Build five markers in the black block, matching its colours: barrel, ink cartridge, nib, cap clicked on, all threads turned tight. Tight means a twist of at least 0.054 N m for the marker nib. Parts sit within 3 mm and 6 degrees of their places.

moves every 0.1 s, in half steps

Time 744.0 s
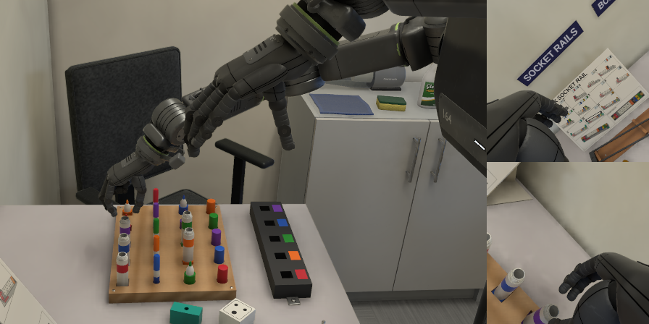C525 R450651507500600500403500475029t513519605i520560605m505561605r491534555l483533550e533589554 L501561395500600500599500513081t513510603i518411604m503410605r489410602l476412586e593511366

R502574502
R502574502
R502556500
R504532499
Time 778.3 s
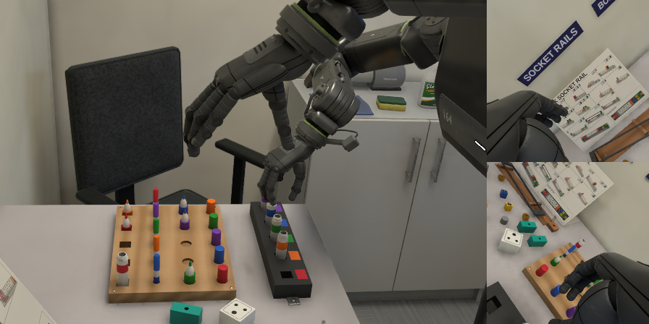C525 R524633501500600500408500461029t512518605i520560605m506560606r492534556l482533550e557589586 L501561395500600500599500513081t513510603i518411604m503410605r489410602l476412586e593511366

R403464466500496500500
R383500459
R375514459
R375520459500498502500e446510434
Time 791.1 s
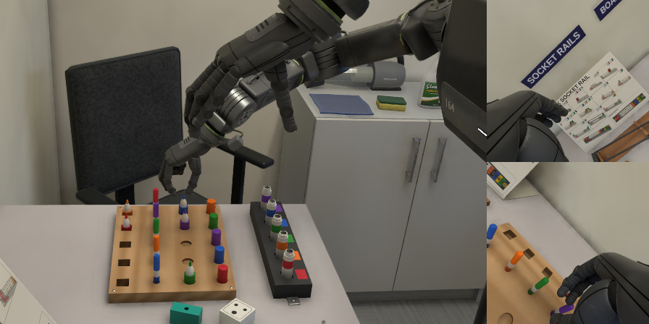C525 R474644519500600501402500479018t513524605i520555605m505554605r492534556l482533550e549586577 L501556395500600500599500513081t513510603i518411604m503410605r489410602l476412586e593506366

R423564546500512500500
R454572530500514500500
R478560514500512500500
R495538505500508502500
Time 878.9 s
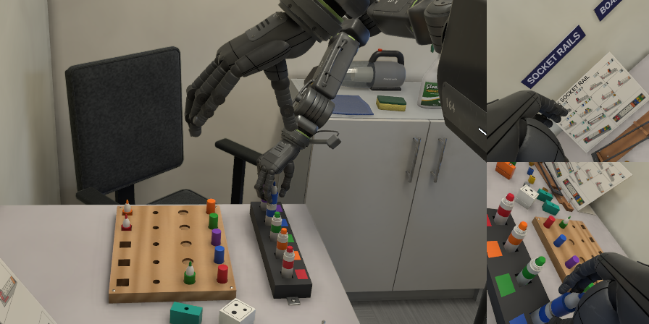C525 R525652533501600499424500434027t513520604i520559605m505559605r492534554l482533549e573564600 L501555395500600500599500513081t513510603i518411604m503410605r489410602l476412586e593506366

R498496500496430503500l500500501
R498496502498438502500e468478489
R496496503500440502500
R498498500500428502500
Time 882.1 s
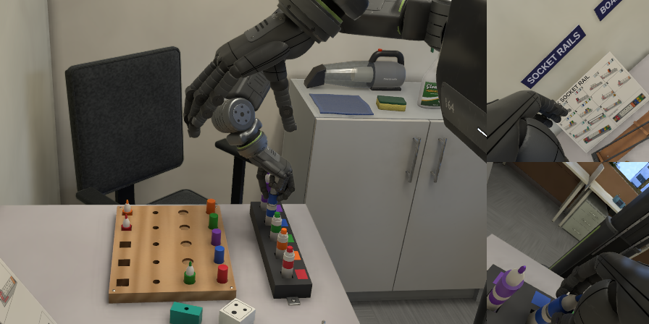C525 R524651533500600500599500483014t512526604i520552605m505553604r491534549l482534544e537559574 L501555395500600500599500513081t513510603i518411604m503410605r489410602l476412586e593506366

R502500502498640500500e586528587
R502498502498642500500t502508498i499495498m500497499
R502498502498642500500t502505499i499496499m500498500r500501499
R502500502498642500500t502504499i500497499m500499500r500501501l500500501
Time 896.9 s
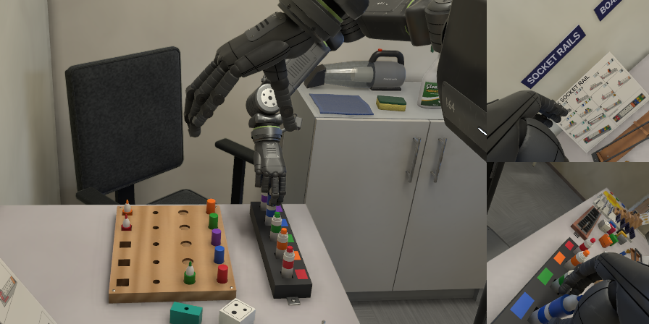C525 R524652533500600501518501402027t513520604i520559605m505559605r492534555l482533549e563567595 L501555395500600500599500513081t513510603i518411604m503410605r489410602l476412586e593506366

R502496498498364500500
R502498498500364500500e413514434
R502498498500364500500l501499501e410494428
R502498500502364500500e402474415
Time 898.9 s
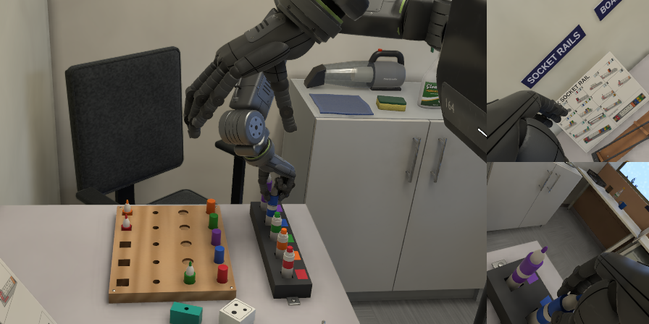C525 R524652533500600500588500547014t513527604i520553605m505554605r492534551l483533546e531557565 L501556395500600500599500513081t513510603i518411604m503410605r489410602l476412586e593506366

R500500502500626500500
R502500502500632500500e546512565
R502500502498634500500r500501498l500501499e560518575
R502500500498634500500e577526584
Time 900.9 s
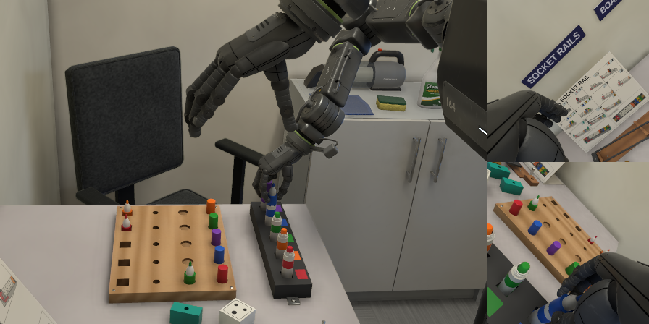C525 R524652533501600500402501483014t513526604i520553605m505554605r491535547l482535543e573570599 L501555395500600500599500513081t513510603i518411604m503410605r489410602l476412586e593506366

R500498498501578504500t500499500i500501500m500501500
R502498498500522502500t500499500i500502500m500502500
R504498499502464500500t500498500i500503500m500502500
R504500501502414500500t500498500i500503500m500503500
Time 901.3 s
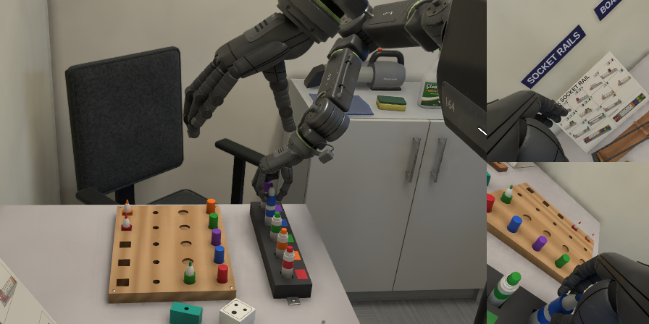C525 R524652533500600500400500492019t512524604i520556605m505556605r491535547l482535543e572574597 L501556395500600500599500513081t513510603i518411604m503410605r489410602l476412586e593506366

R504500501502388500500t500497500i500503500m500503500
R504498501500388500500t500496500r500500502l500500502
R502498500498398500500i500502500m500502500r500499503l500499503e497464507
R500496500496408501500r501498504l500499505
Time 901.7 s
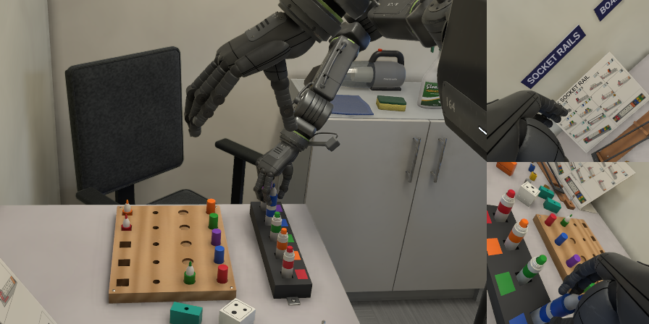C525 R524653533501600501425502434025t512521604i520558605m505559605r491535549l482534545e575567600 L501555395500600500599500513081t513510603i518411604m503410605r489410602l476412586e593506366

R498496500496416501500t500498500r500499505
R498496500498422502500
R498496498498426502500r500500503l500500501
R500498498500418502500l500500501
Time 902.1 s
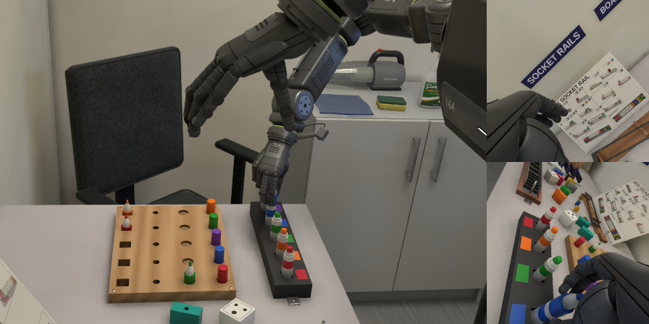C525 R524653534500600501462501408027t512519604i520559605m505559605r492534554l481534548e571564599 L501555395500600500599500513081t513510603i518411604m503410605r489410602l476412586e593506367

R502498498498398500500r500500502e452508478
R501496496498378500500
R501494496496366499500l501499501
R501494496498362498500l501500501
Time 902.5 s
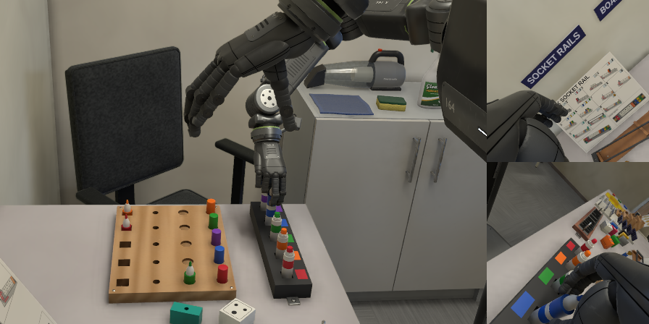C525 R524653533499600500530501405027t512519604i520559605m505559605r492534556l482533549e562566595 L501555395500600500599500513081t513510603i518411604m503410605r489410602l476412586e593506367

R502496498500362498500l501500501e412518438
R502498498500362500500e409506431
R502498500502362500500e410496424
R502498500502360500500e406474415
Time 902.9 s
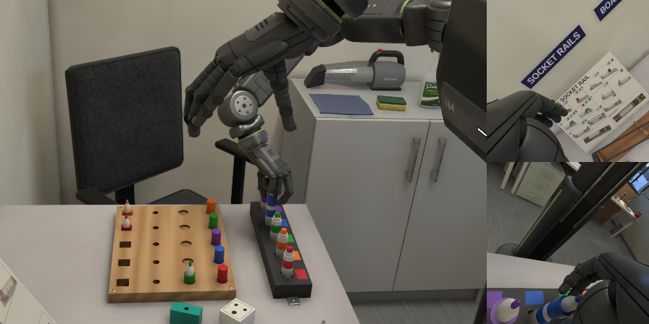C525 R524652533500600499590500456027t512519604i520559605m505559605r492534556l482533550e548568584 L501555395500600500599500513081t513510603i518411604m503410605r489410602l476412586e593506367

R502498500502360500500e409462408
R500498500502360500500e417450407
R500498502504362501500e432456412
R501498504504370501500t501504500i500497500m500496500e446460420
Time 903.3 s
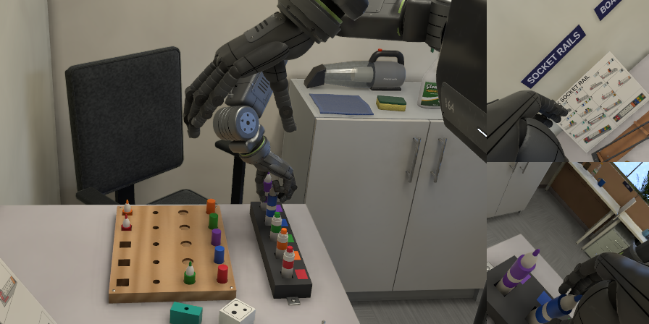C525 R524652532500600499597500526027t512519604i520559605m505559605r492534556l482533550e534561569 L501556395500600500599500513081t513510603i518411604m503410605r489410602l476412586e593506367

R503498504502388502500e457458430
R502498502502414500500t500504500i500496500m500496500
R502498502502450500500t500504500i500496500m500496500
Rt500501500i500501500m500499500
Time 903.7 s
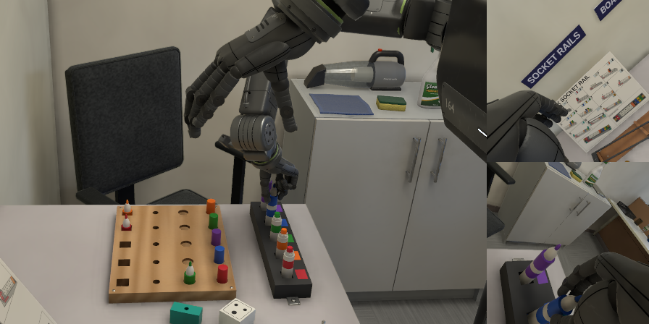C525 R524652533500600500568500574018t513524604i520554605m505554605r492534556l482533550e529555560 L501555395500600500599500513081t513510603i518411604m503410605r489410602l476412586e593506366

Rt501506499i500498500m500497499r500500498l500500499
Rt501510497i499496499m500495498l500500498
Ri499496499m500496498r500500497
Rt500509498i499495499m500495499l500500498
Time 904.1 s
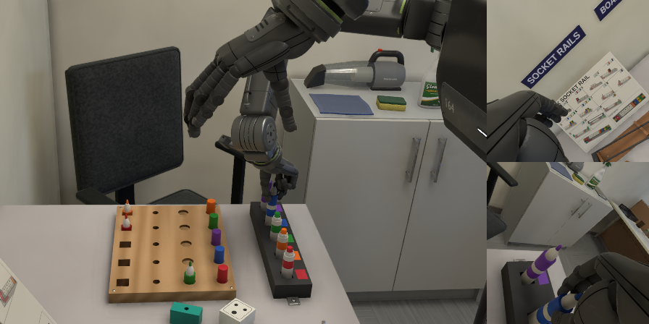C525 R524652533500600500567500574014t513527604i520554605m505553605r492534553l482533548e529555560 L501555395500600500599500513081t513510603i518411604m503410605r489410602l476412586e593506366

R502500500500520500500t501511497i499493499m500493498r500500498l501500498
R502500500500544500500t501512496i499493498r500500498
R502500502500580500500t501513496i499493498m500492497r500500498l500500498
R502500502498606500500r500500498l500500498e524516543
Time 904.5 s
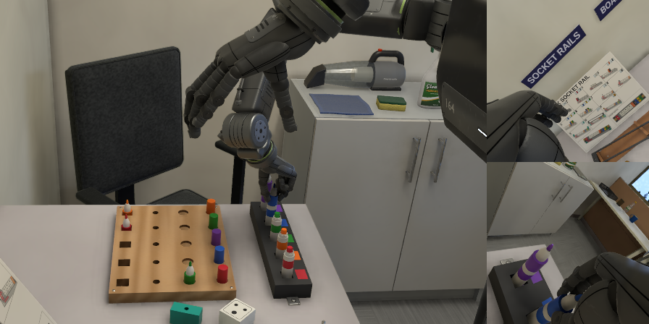C525 R524652533500600500581500558013t513527604i519553605m505552605r492534551l482534546e530556562 L501556395500600500599500513081t513510603i518411604m503410605r489410602l476412586e593506366

R502500502498624502500t501514496i499493498r500500498
R502500502500632502500t501515495r500500498l500501498
R502500502500634500500t501514495r500501498
R502500502498634500500t501513496i499494498m500493497e569530583
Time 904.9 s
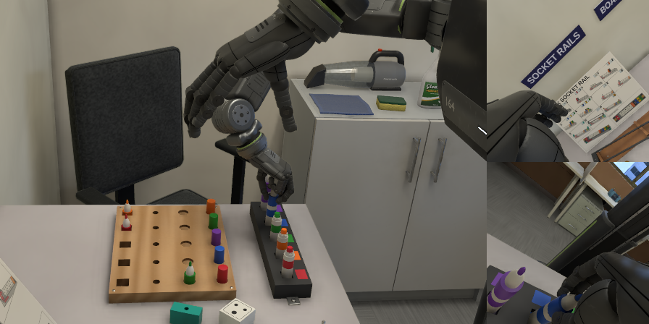C525 R524652533500600501597500477013t512527604i520553605m505552605r492534549l482534544e536559573 L501556395500600500599500513081t513510603i518411604m503410605r489410602l476412586e593505366

R502500502498634500500t502512497m500494498r500501499l500501499
R502500502498634500500t502511497i500495499r500501499
R502500502498636500500
R502500502498636500500t501509497i500496499m500495498
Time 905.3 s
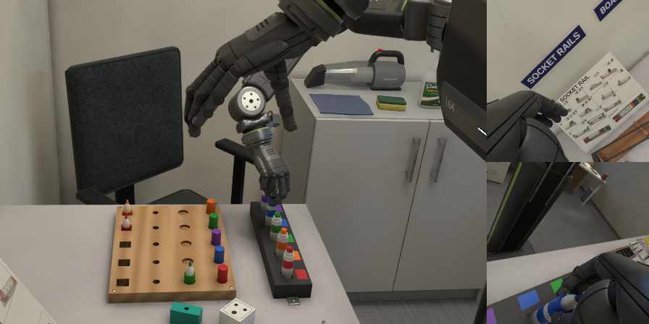C525 R524652533500600500552500415013t512526604i520553605m505552605r492535548l482535543e550562587 L501555395500600500599500513081t513510603i518411604m503410605r489410602l476412586e593506366

R502500500500636500500t501507498i499497499m500496499r499501499
R502500502500634500500t501505499i499499499m500497499e582498549
R504500499498618502500r500500501l500499501
R504500499498596502500t502507499i499498500
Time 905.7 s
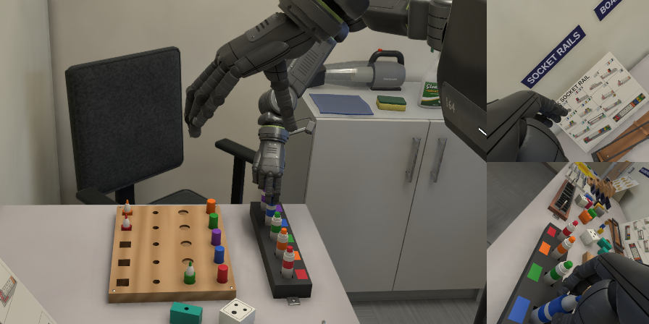C525 R524653534501600502480502402014t511526604i520553605m505553605r491535548l482535543e564561596 L501555395500600500599500513081t513510603i518411604m503410605r489410602l476412586e593506366

R504498497496578503500t503510497i499496499m500495498e535498516
R503498495496570501500t504511497i499495499m500493498r500501499
R505498495498572500500t504508498i499496499m500495498l500501499e543528513
R503498495498576500500t504506498m499496498
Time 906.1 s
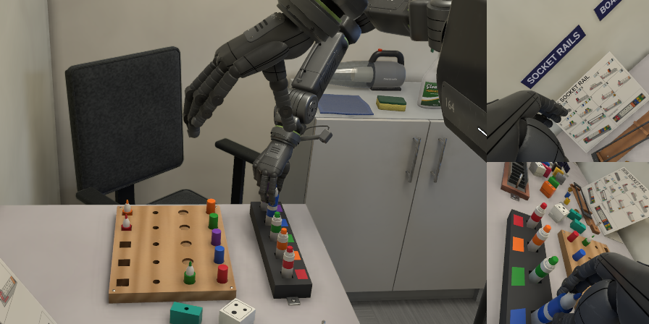C525 R524653533502600501441501419014t511527604i520554605m506552605r492536547l481535543e570562599 L500556395500600500599500513081t513510603i518411604m503410605r489410602l476412586e593506367

R500498500500582502500t504504499i500498499m499497499l501500500e538538508
R500498500501594504500t505503499m500498499r500499502l501499501
R500498500501612504500t506505499i499496499m500498499l501499502
R498496498499614504500t505510497i499494498m500496498l500500501
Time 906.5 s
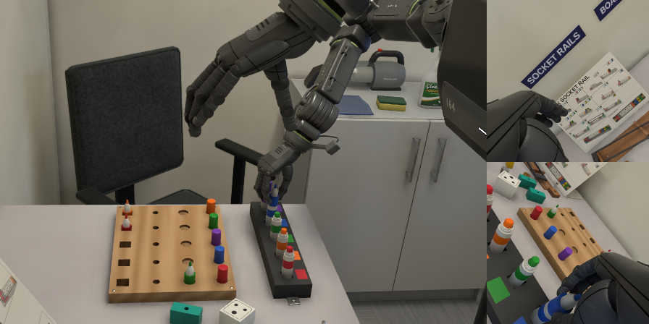C525 R524653533502600501411502455015t512526604i520554605m505553605r492535549l482534544e574568600 L501555395500600500599500513081t513510603i518411604m503410605r489410602l476412586e593506367

R498496498499602504500t504514496i498492498m500493498r500500499
R500496498499582504500t502506499i499496499m500498500r500500499
R502498500500566502500t501499500i499500500m500503501
R502498500502550500500t501498500i500501499m500504500
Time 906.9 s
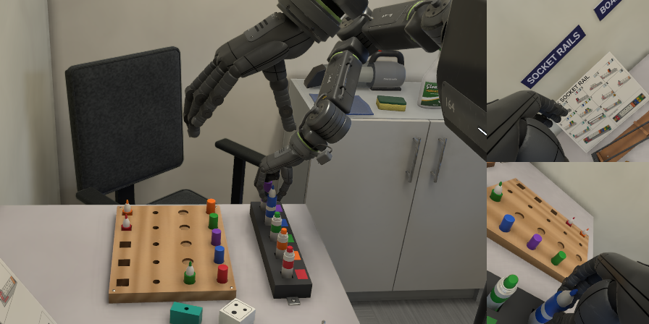C525 R524652533500600499400500506013t511527604i520555605m505550604r492535548l482535544e572576596 L501555395500600500599500513081t513510603i518411604m503410605r489410602l476412586e593506367

R504500499502536500500t501497500i500502499m500505500
R504500497502522500500t501497500i501502500m500504500
Rt501496500i500503500m500504500
Rt500496500m500504500r500500502l500500501
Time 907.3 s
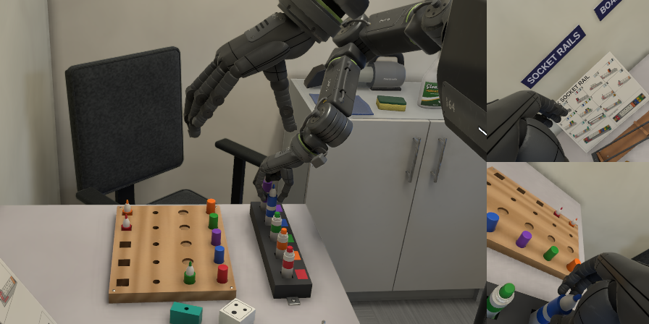C525 R524653533500600500403500523022t512522604i520558605m505556604r492535548l482535544e570580594 L501555395500600500599500513081t513510603i518411604m503410605r489410602l476412586e593506367

Ri500502500r500498503l500500502
Rt500498501m500502501r500499505l501498504
Ri500501501
Rr500500503
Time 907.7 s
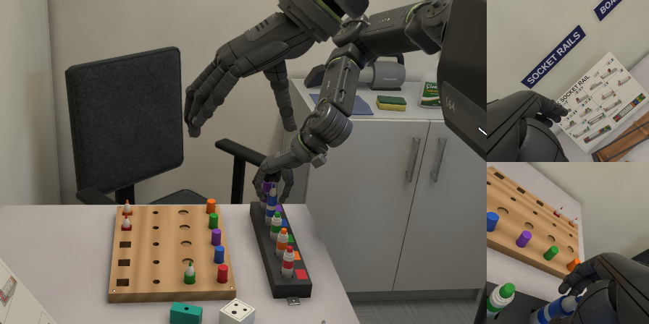C525 R524653533500600500403500523027t512520605i520559605m505559605r492534553l482533548e570580594 L501555395500600500599500513081t513510603i518411604m503410605r489410602l476412586e593506367

Rl500500502
Rr500500502
R502494500500498500500t501499500m500501500
R500482498500490500500
R492466491500482500500
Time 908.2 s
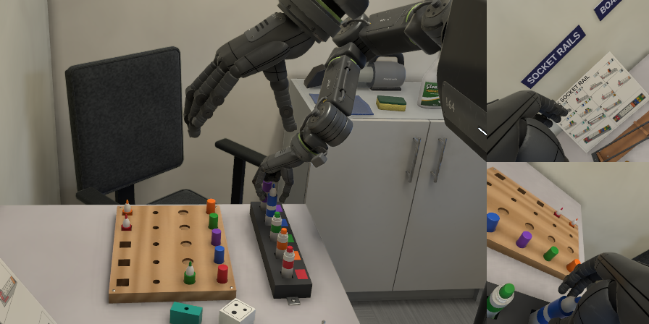C525 R524652533500600500402500521028t513519605i520559606m505560605r492534555l482533550e570579595 L501555395500600500599500513081t513510603i518411604m503410605r489410602l476412586e593506367

R476452468500476500500
R458446442500474500500
R439454417500472500500e437516462
R428470403500472500500
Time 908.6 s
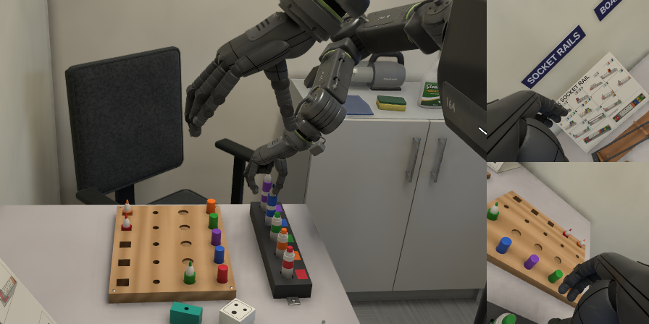C525 R518644525500600500400500507028t513519605i520559606m505560605r492534555l482533550e565579592 L501555395500600500599500513081t513510603i518411604m503410605r489410602l476412586e593506367

R421486396500472500500
R421496394498474500500
R421502396498474500500
R423508396498474502500
